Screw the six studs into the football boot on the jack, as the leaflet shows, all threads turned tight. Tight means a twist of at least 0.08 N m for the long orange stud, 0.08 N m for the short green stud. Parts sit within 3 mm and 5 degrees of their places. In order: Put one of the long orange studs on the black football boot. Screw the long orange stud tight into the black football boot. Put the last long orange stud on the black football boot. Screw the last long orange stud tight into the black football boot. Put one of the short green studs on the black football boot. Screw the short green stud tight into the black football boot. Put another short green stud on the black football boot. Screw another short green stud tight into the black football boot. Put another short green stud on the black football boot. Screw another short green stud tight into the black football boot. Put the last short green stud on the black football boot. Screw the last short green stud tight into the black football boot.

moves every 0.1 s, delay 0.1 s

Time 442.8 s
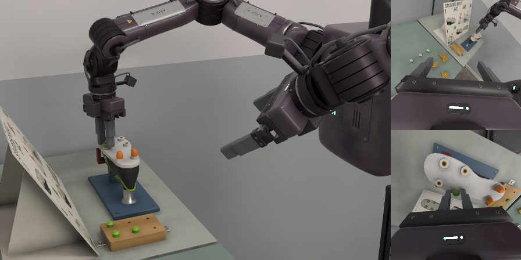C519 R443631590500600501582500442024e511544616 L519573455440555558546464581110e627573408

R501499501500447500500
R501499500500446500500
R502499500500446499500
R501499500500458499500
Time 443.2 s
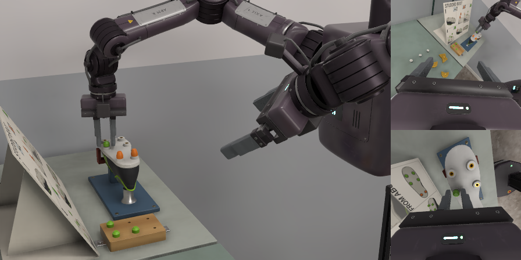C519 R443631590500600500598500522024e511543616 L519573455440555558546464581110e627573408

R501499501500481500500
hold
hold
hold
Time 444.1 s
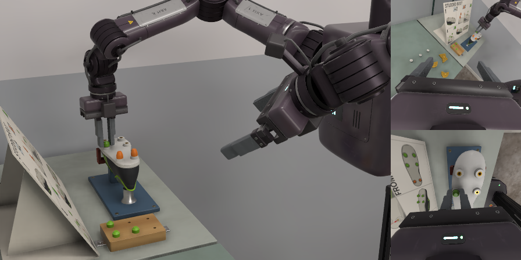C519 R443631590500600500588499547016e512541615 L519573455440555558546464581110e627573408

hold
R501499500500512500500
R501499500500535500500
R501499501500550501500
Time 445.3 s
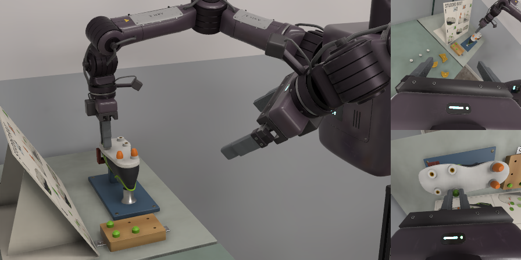C519 R443631590501600501525500403016e510550619 L519573455440555558546464581110e627573408

R501499501500554501500
R501499501500554501500e499498496
R500499501499554501500
R500499502500554500500e499501497
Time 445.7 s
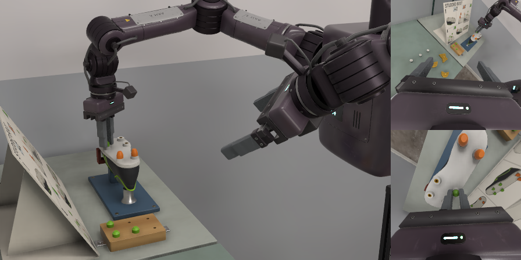C519 R443631590500600500445500417016e510550619 L519573455440555558546464581110e627573408

R500500502500554500500e498498495
R500500502500554501500
R501500502500554501500e499500498
R501500502500554500500
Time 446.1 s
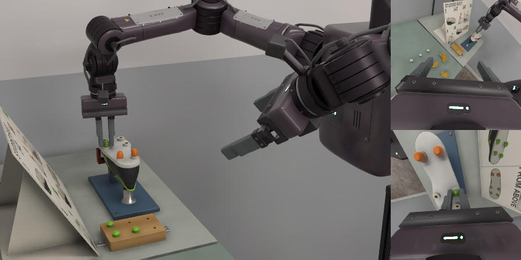C519 R443631590500600500403500475016e510551619 L519573455440555558546464581110e627573408

R501500502500554500500e498499496
R501500502500554500500
R501500502500553501500e498500497
R501500501500554500500e499498495
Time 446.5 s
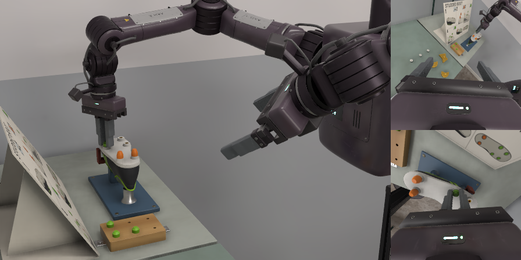C519 R443631590500600500423501564016e510551619 L519573455440555558546464581110e627573408

R501500501500554500500
R501500501501554500500e498501496
R501500501500554500500
R502500501500554501500e498504499
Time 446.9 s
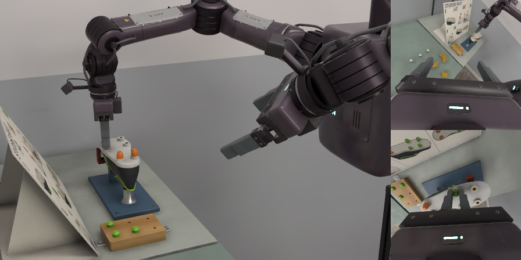C519 R443631590501600500496500600016e510551619 L519573455440555558546464581110e627573408

R502500501500554501500
R502500501500541500500
R501500501500519500500
hold
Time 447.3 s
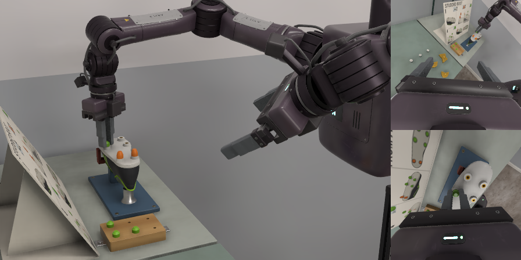C519 R443631590500600500559500580016e510553620 L519573455440555558546464581110e627573408

hold
R501499500500500500510
R501499500500500500508
hold
hold
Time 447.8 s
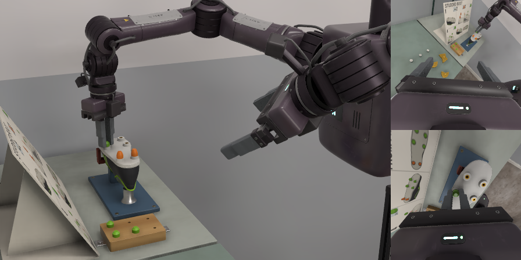C519 R443631590500600500561500580016e509553620 L519573455440555558546464581110e627573408

R502499501500496500500
R502500501500477500500
R501500500500457500500e499494495
R501499500500448500500
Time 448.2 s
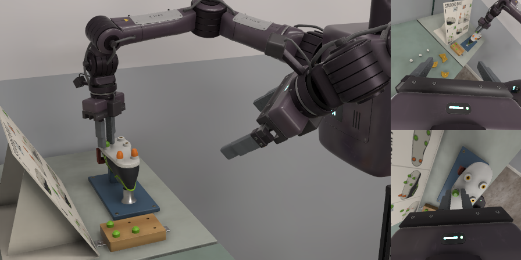C519 R443631590500600500547500588024e510553620 L519573455440555558546464581110e627573408

R501499500500446500500
R501499501500446500500e499492493
R501499500500446500500
R502499500500446500500
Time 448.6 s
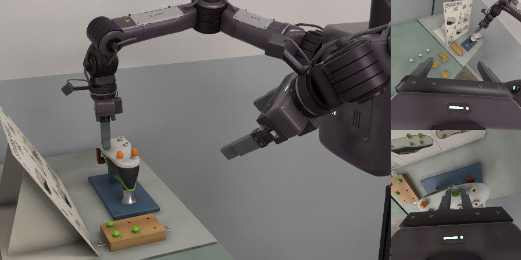C519 R443631590500600500478500598024e510549619 L519573455440555558546464581110e627573408

R502500501500446500500
R501499501500446500500e500491492
R501499500500446500500
R501499500500446500500e498497494
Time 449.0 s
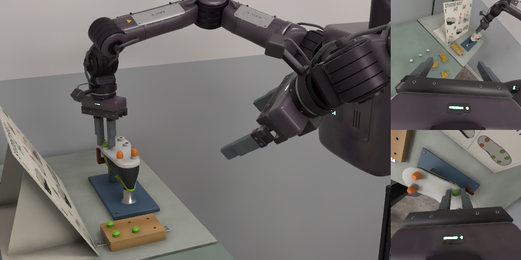C519 R443631590500600500413500549024e511546618 L519573455440555558546464581110e627573408

R502499501501446500500e497502496
R501499501500446500500
R501500500500446500500e498500496
R501499500500446500500
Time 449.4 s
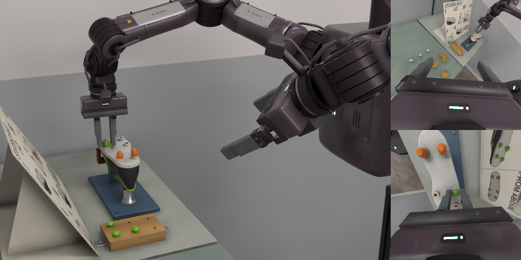C519 R443631590500600500405500468024e511544617 L519573455440555558546464581110e627573408

R502500501500446500500e498502498
R501499500500446500500
R501499501500446500500e498502497
R501499501500446500500
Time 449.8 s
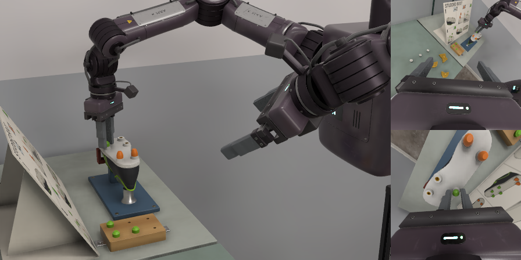C519 R443631590500600500470500405024e511544617 L519573455440555558546464581110e627573408

R502500501500447500500e498502498
R501499500500446500500e498503498
R501499501500446500500
R502499500500446500500e498502498
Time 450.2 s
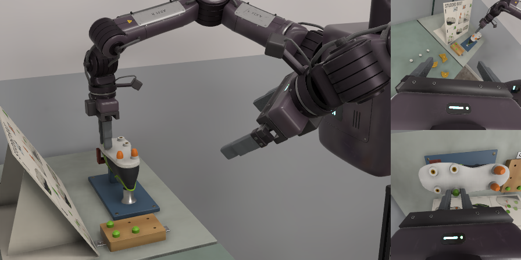C519 R443631590500600500551500414024e511544617 L519573455440555558546464581110e627573408

R502499500500446500500
R501500501500446499500e497502495
R501499500500446500500
R501500501500446500500
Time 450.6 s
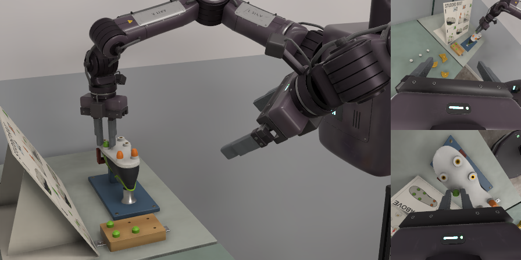C519 R443631590500600500595500470024e511544617 L519573455440555558546464581110e627573408

R501499501500450500500
R502499500500469500500
R502499500500490500500
hold
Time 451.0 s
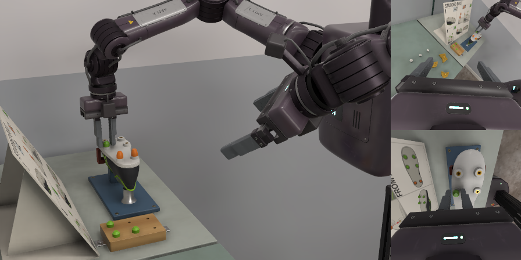C519 R443631590500600500588500547024e512542616 L519573455440555558546464581110e627573408

hold
R501500501500500500476
hold
hold
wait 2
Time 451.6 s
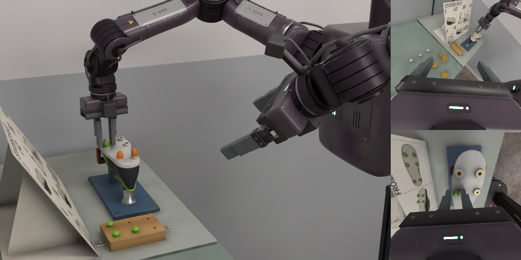C519 R443631590500600500588500548020e512542616 L519573455440555558546464581110e627573408

hold
R501499501500513500500
R501499501500535500500
R501499501500549500500
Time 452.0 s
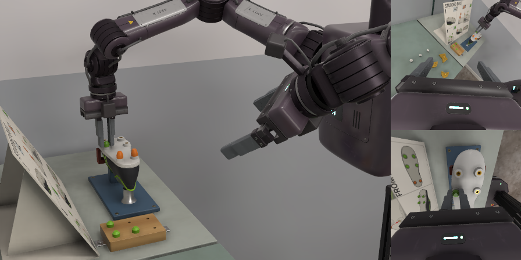C519 R443631590500600500592500540016e512542616 L519573455440555558546464581110e627573408

R501499500500553500500
R501499500500554501500
R501499501500554501500
R501499501500554501500
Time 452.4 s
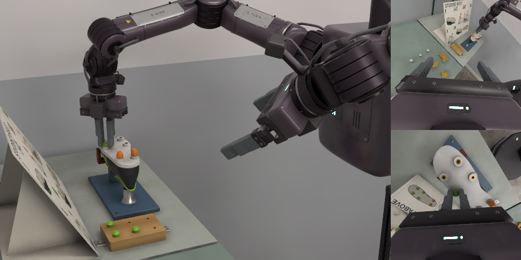C519 R443631590500600501593500463016e510546618 L519573455440555558546464581110e627573408

R501499501500554501500
R501499501499554501500e497505499
R501499501499554500500
R500499501500554500500e498501496
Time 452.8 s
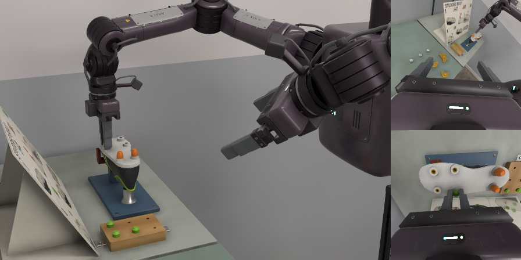C519 R443631590500600501544500410016e510550619 L519573455440555558546464581110e627573408

R500499501500554500500
R500499501500554501500e499500497
R501499501500554501500
R501499501500554501500e498500497
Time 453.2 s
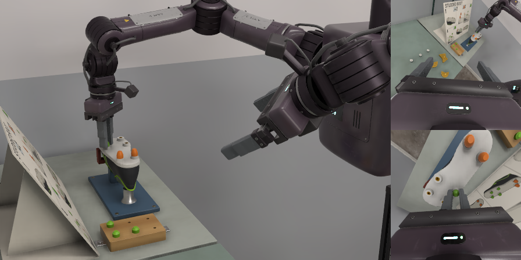C519 R443631590501600500453500412016e510550619 L519573455440555558546464581110e627573408

R500499501500554500500e499498496
R501499501500554500500
R501499502500554501500e498498496
R501499502500554501500
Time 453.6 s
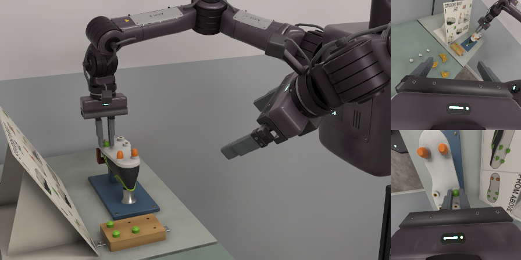C519 R443631590501600500403501475016e510551619 L519573455440555558546464581110e627573408

R501499502500554500500e498500496
R501499501500554500500
R501499501501554500500e497501495
R501499501500554500500e498497494
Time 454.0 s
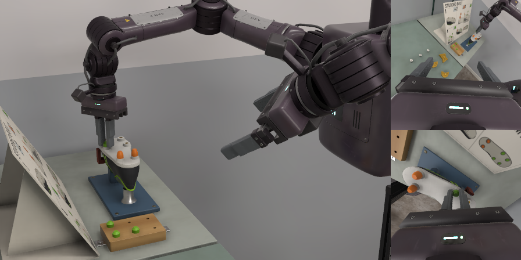C519 R443631590500600500417500555016e510551620 L519573455440555558546464581110e627573408

R501499501500554500500
R501499501500554500500e498501496
R501499501500554500500
R501499501500553501500
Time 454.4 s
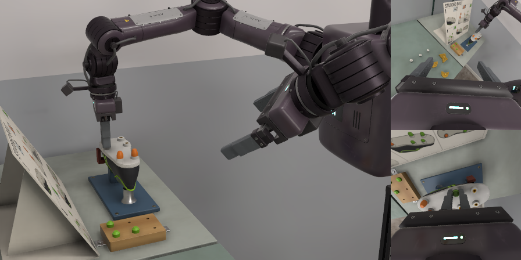C519 R443631590501600500486500599016e510551619 L519573455440555558546464581110e627573408

R501499501500553501500e497504498
R501499501500542500500
R501499501500519500500
hold
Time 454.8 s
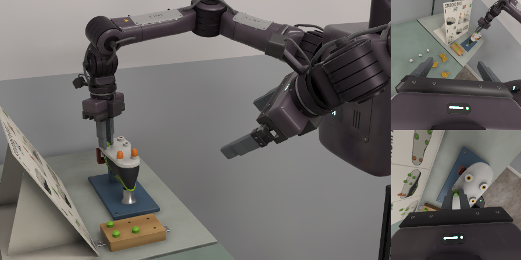C519 R443632590501600500557500582016e509552620 L519573455440555558546464581110e627573408

hold
R501499501500500500510
R501499501500500500508
hold
hold
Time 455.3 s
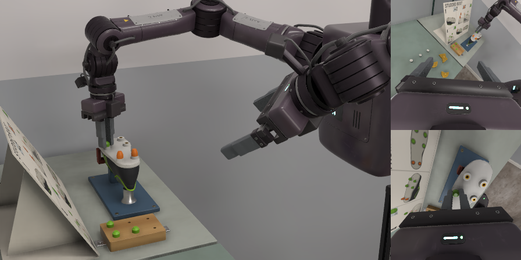C519 R443631590501600500560500580021e509553620 L519573455440555558546464581110e627573408

R502500500500497500500
R502499500500481500500
R501499500500464500500
R501499500500456500500
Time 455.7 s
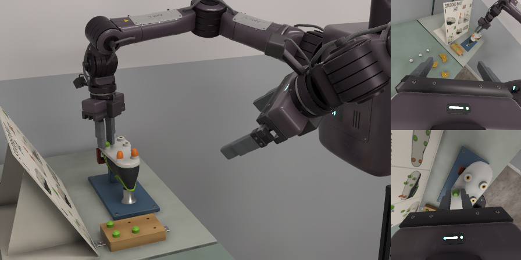C519 R443632590501600500555500583024e509552620 L519573455440555558546464581110e627573408

R501499500500455500500e500493495
R502499500500455500500
R502499500500455500500
R501500500500454500500
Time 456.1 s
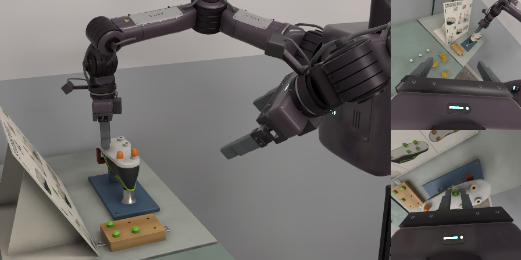C519 R443631590500600500483500599024e510550619 L519573455440555558546464581110e627573408

R501500501500455500500e500493494
R501499501500455500500
R502499500500455500500
R502499500500455500500
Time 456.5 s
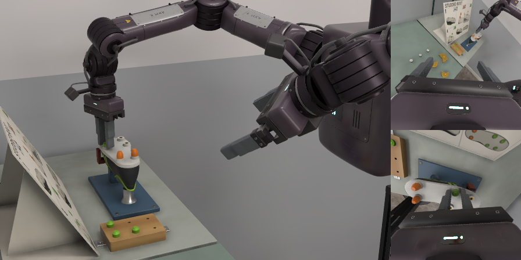C519 R443631590500600500423500564024e510547618 L519573455440555558546464581110e627573408

R501499501500458500500e500492492
R501499500500474500500
hold
hold
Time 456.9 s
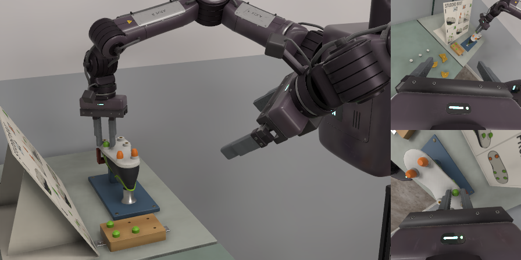C519 R443631590500600500401500512024e511544616 L519573455440555558546464581110e627573408

R501499501
R501499501500500500476
hold
hold
hold
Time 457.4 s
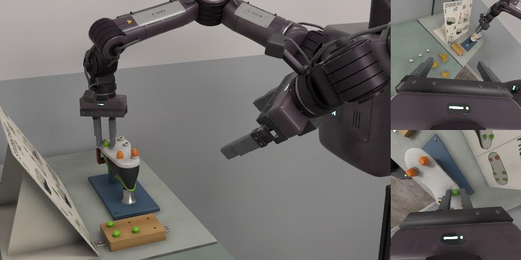C519 R443631590501600500401500511024e511544616 L519573455440555558546464581110e627573408

hold
hold
R501500501500504500500
R501500501500523501500
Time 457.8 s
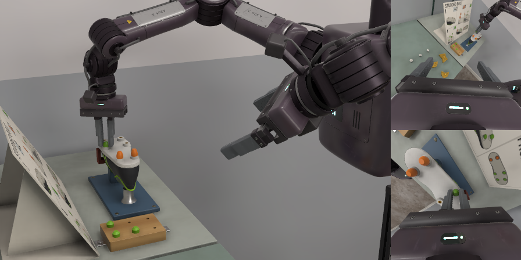C519 R443631590501600500401501511015e511544616 L519573455440555558546464581110e627573408

R501500501500543501500
R501500501500551500500
R501500501500552500500e497507499
R501500501500552501500
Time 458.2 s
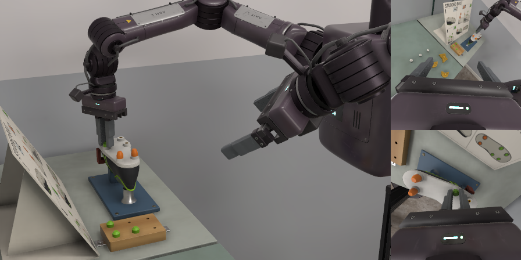C519 R443631590500600500421500562015e510547618 L519573455440555558546464581110e627573408

R501500501500552501500
R501500501499552501500
R501500501499552500500e497507499
R501499500500547500500
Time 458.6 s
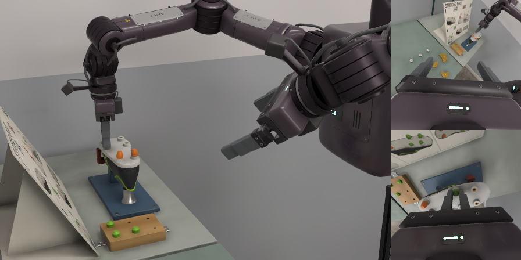C519 R443632590500600500490500599016e510551619 L519573455440555558546464581110e627573408

R501499501500539500500
R501499501500530501500
R501499501500521501500
R502499500499513500500
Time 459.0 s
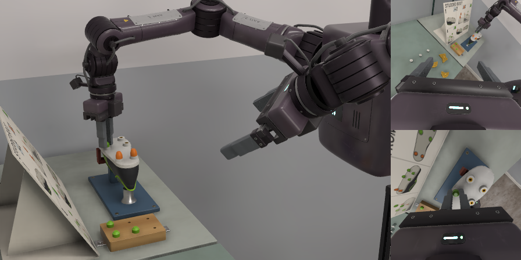C519 R443632590500600500544500590016e509553620 L519573455440555558546464581110e627573408

R501499500499507500500
R501499501500503500500
hold
hold
